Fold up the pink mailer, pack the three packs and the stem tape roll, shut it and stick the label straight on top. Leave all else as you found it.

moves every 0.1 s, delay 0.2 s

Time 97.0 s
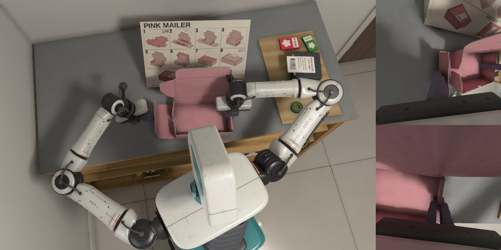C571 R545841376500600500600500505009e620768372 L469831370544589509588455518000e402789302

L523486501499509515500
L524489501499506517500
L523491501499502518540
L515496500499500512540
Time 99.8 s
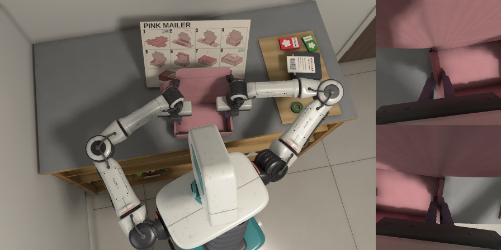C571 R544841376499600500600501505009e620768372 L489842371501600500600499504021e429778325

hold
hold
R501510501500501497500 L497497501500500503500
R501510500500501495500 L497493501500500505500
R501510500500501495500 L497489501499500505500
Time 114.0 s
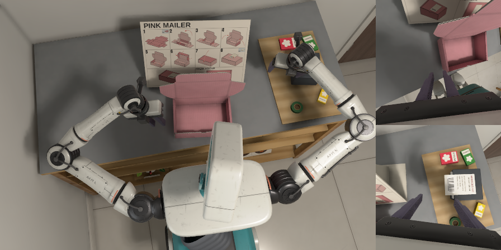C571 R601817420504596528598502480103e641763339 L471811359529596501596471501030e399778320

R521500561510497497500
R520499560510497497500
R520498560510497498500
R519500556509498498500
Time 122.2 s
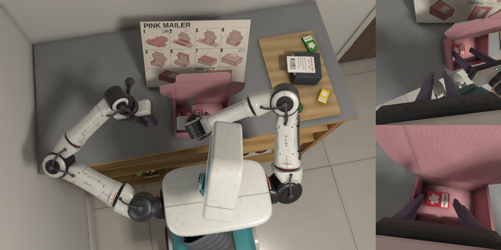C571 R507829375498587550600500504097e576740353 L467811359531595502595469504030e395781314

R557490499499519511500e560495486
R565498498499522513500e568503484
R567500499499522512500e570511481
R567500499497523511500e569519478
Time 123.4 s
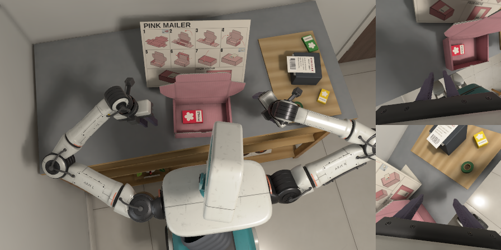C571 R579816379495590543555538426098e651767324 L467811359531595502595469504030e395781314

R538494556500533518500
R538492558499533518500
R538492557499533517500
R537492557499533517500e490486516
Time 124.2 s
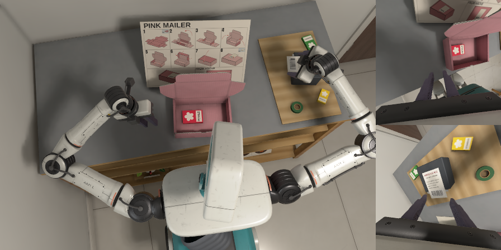C571 R613811426493587548448538424076e651771328 L467811359531595502595469504030e395780314

R535508554500531517500
R528507544500525513500
R520505532500518508500
R516503526501515506500
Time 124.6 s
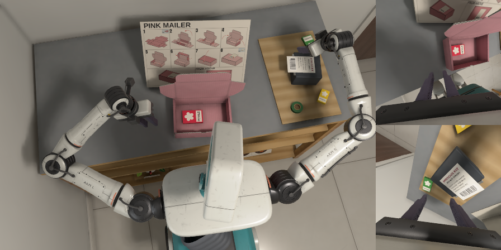C571 R629813449492586550411516458076e641769342 L467811359531595502595469504030e395780314

R515503525501514507500
R514505523500513506500
R508510514500508503500
R502512505
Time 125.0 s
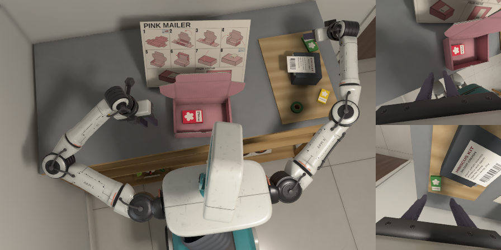C571 R636815460493586551402504479076e630771354 L467811359531595502595469504030e395780314

R502508501
hold
hold
hold
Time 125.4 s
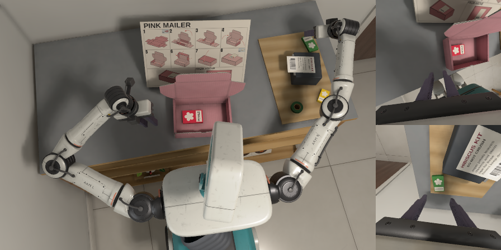C571 R639819465494586551401500488075e626774358 L467811359531595502595469504030e395781314

R501515503500499500500
R501530505500498500500
R501536506500498500500 L500500501
R501532505501498500500
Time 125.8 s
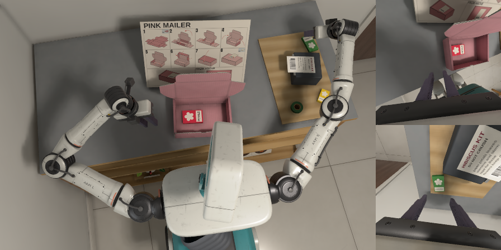C571 R639821465494586551401500488075e625775359 L467811359531595502595469504030e395781314

R501526503
R501520501500499500460
R500512500500500500460
R500506500500500500460
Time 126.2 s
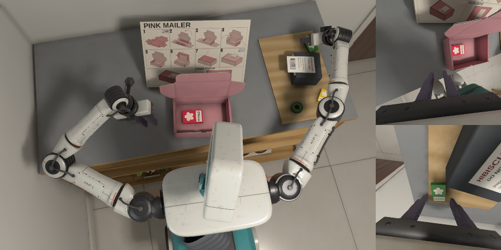C571 R639834467492586551401500485075e626782360 L467811359531595502595469504030e395781314

R500502500500500500460
R499501500500500500460
R499501500500500500490
R500501500500500500490
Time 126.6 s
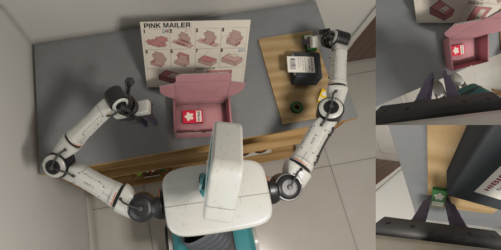C571 R640839468492585551401500485044e626783360 L467811359531595502595469504030e395780314

R500501500500500500490
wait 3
R500491501
R500481501
R500473500
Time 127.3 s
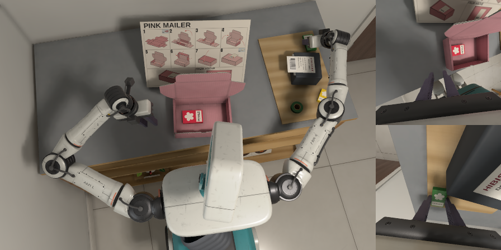C571 R639839467492586551401500485043e626783360 L467811359531595502595469504030e395781314

R501472500
R500472500
R499472500
R498477497
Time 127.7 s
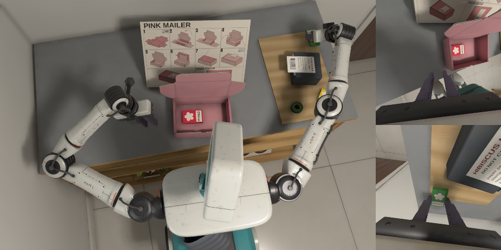C571 R639827468492585551401500484043e623779361 L467811359531595502595469504030e395781314

R495486493
R495490491
R494490490500500501500
R493490490e514489487
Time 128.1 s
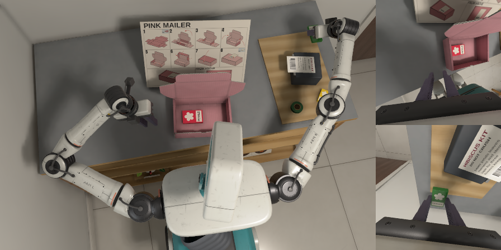C571 R638819466493585551401501485043e623775360 L467811359531595502595469504030e395780314

R493491488
R488495480
R482499472499501500500
R479500469
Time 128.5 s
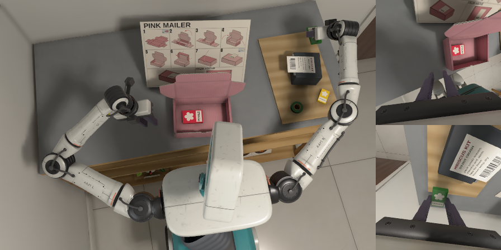C571 R635815461492585552401500485043e631770353 L467811359531595502595469504030e395780314

R475501463
R470501454499500501500
R466501447499501501500
R464501444499501501500
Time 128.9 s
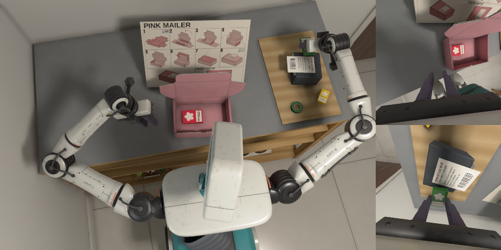C571 R625815445493585552401500486043e643769340 L467811359531595501595469504030e395780314

R463501443499501500500e516510473
R463500443499501500500e511508479
R463501443e508507483
R463501443498501501500
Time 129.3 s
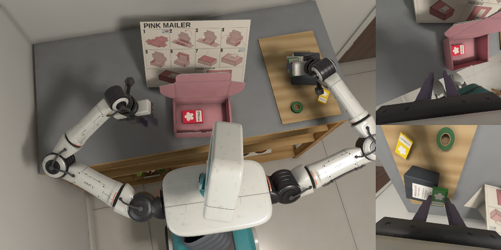C571 R609815421494585553401500489043e653774325 L467811359531595501595469504030e395780314

R463501443497501501500
R464501443495501500500
R462501447493501500500
R458501453491501499500
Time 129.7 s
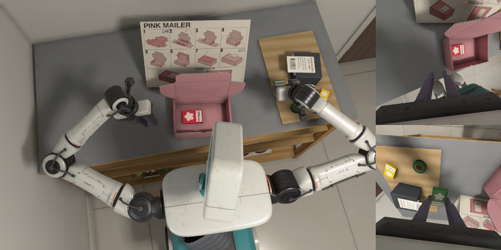C571 R593815396495585552400499491043e656777319 L467811359531595501595469504030e395780314

R453501462491501498500
R447501474494502498500
R441501485499502498500
R435501494505501500500
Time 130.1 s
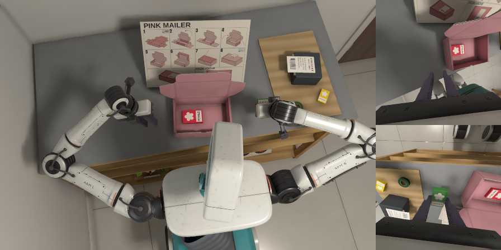C571 R574815377498590543400501493043e649763326 L467811359531595502595469504030e395780314

R431501499507500502500
R431501501506499503500e431468525
R439508502504499503500e437479519
R458523503
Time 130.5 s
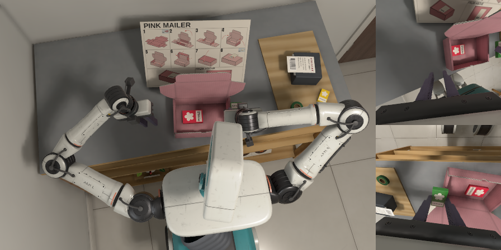C571 R546816375500587549400502496043e623742341 L467811359531595502595469504030e395780314

R476538503
R489548504
R496545503
R499532501e486510512
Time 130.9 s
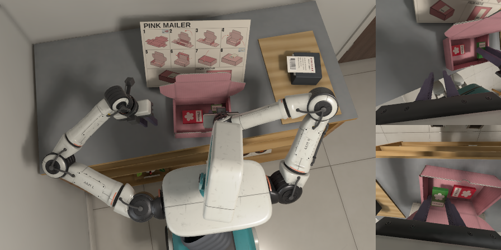C571 R530828376498586552400500496043e601738349 L467811359531595502595469504030e395780314

R499518500500500500514
R499508499
hold
R500500500
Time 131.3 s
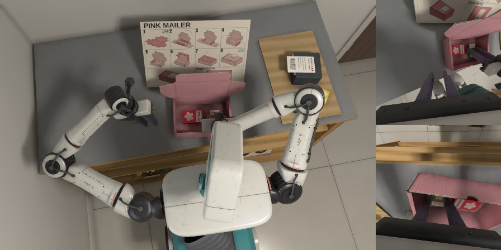C571 R530840377498586552400500496045e594743355 L467811359531595502595469504030e395780314

hold
hold
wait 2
R500474500
R501448500500499500500
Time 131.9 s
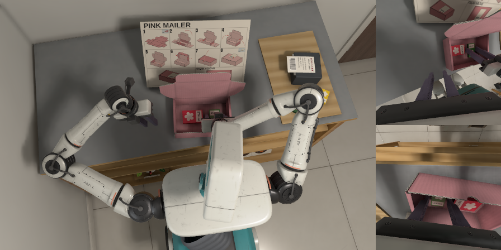C571 R530840377498586552400500495057e594743356 L467811359531595502595469504030e395780314

R508444499500496499500
R518455499499490497500
R536473499498479494500e563513478
R553490498497469491500e580533474 L500499500
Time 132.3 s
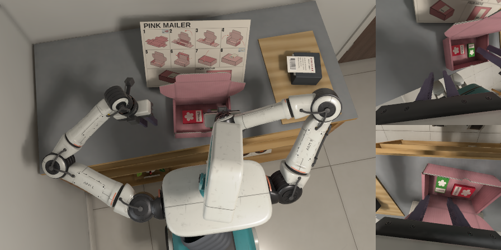C571 R531823376497586552400501493057e603739349 L467811359531595502595469504030e395780314

R558498497496466490500e581547470
R557500497496466490500
R557500498497467490500
R558501500499467490500
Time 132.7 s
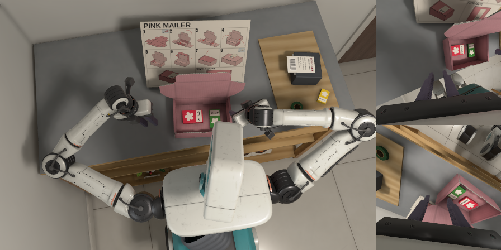C571 R555816375485589543416511447057e635752337 L467811359531595502595469504030e395780314

R558501504499466490509
R557501508498465490500
R556501512498465489500
R557501517498464488500
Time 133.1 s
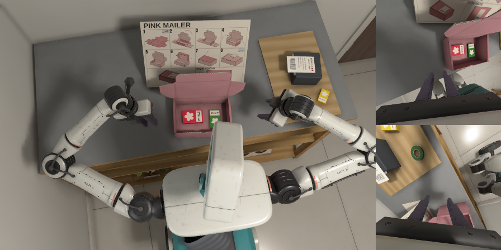C571 R580816376478592531455519413057e655776321 L467811359531595502595469504030e395780314

R559501521497462488500
R562502523497461488500e497493507
R564502524498460487500e495487511
R565501524498459486500
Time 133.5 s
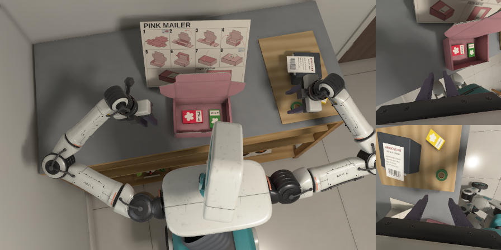C571 R605816383479596515513518403066e658783317 L467811359531595502595469504030e395780314

R565502525498460486500
R565501526498460487500
R561501524498462488500
R538505515499477491500
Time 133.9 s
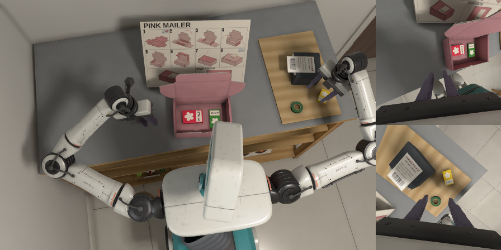C571 R633817394490599503569509429066e655778323 L467811359531595502595469504030e395780314

R514508506500492495500
R503505502
R500502501
hold
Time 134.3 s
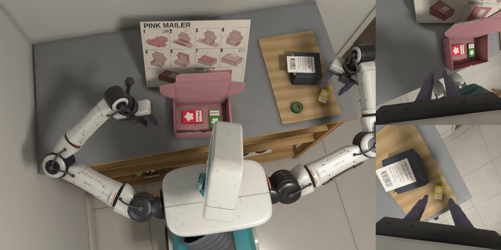C571 R647819399499600499588501452066e652776328 L467811359531595502595469504030e395780314

hold
R499516501500499499500
R498532501500498500500
R499538500500497500500e505509492
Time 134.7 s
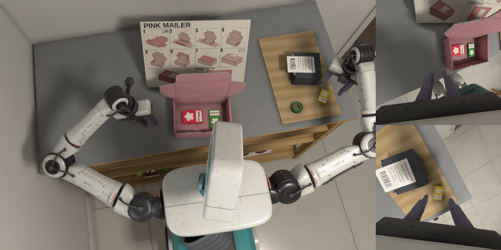C571 R646820399500600500588500452066e652776328 L467811359531595502595469504030e395780314

R498536500500497500500
R498528500500498500500
R500521500500499500460
R500512500501500500460
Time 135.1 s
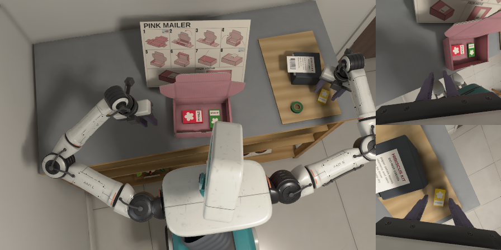C571 R645836399500600499590499455066e654780326 L467811359531595502595469504030e395780314

R500506500500500500460
R500502500
R500501500500500500460
R500500500500500500490
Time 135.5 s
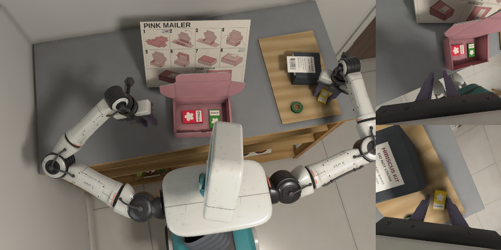C571 R646841399500600499590499456052e654782326 L467811359531595502595469504030e395780314

R500500500500500500490
R500500500500500500490
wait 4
R500491500
R500479500
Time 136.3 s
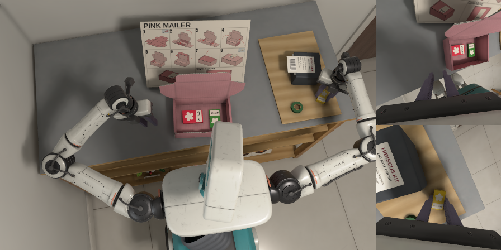C571 R645841399500600499590499456035e654782326 L467811359531595502595469504030e395780314

R500463500
R499452500500500500500
R493452498500499500500
R484460494500498500500
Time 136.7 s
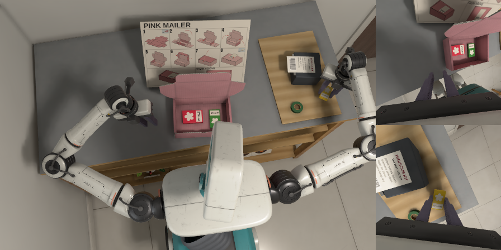C571 R646829399500600500590500456035e654780326 L467811359531595502595469504030e395780314

R466477487500496500500e498490500
R449493481499493500500e501496495
R442501478499492500500e500498499
R441502477499492501500e499497501
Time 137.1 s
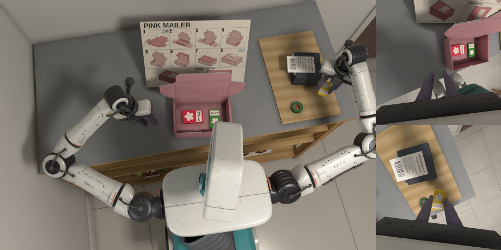C571 R634815395501600500592500460035e652774327 L467811359531595502595469504030e395780314

R440502477499492502500e496494505
R440501477499493502500e493491509
R440501477499493501500e490487512
R439502478499492501500e486483516 L500500500
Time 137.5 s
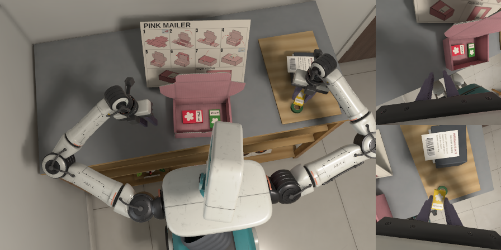C571 R612815386501600500596499470035e651772328 L467811359531595502595469504030e395780314

R438501481500492502500e480480520
R438501485500492502500e475478523
R438502490499492501500e468477527
R437502494499493501500e461478530
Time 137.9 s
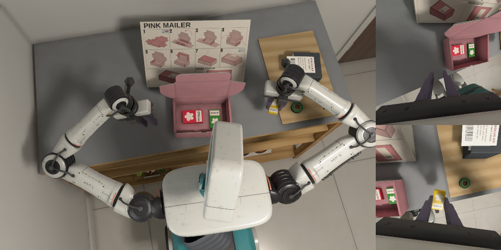C571 R582815376501600500599499483035e645765335 L467811359531595502595469504030e395780314

R435501498499493502500e456481530
R435501500500492502500e451483528
R435502502500492502500e448486525
R438504502500493502500e448490522
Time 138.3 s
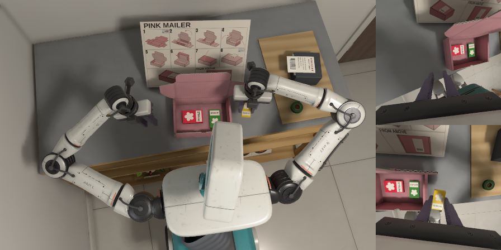C571 R555815374501600499600499494035e627755348 L467811359531595502595469504030e395780314

R452515501500495501500
R470529501501497501500
R486542501
R495546501
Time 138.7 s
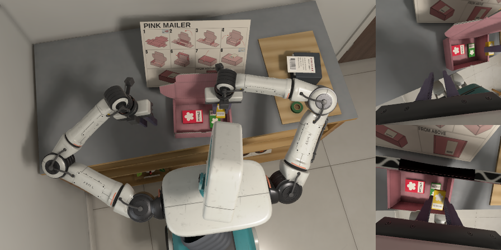C571 R534818374502600499600498503035e606750358 L467811359531595502595469504030e395780314

R499536500e500513507
R500523500500500501514e500507503
R500511500
hold
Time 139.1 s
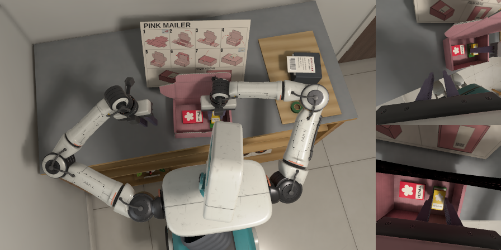C571 R530837375501600500600499504035e603757362 L467811359531595502595469504030e395780314

hold
R500500500
hold
hold
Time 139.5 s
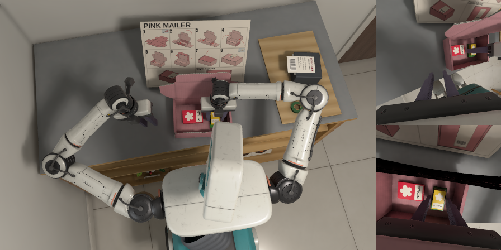C571 R530839375500600500600500504049e603758363 L467811359531595502595469504030e395781314

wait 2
R500475500
R501451500
R508448500e508481487
R520459500e516486486
R539476499499502500500e534497483
